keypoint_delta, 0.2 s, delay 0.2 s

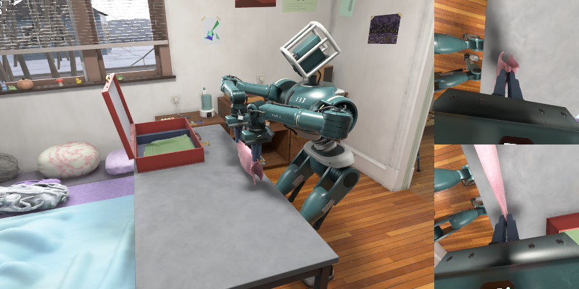R 78 518 1225, 0 100 1, -96 0 -28, 4. L 137 519 1024, 0 100 0, -96 0 -27, 7. Base. Camera 666, -2 40 92, 100 5 0

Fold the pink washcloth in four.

R500500500496500499504500501 L500500500496500499504500501 B500500500
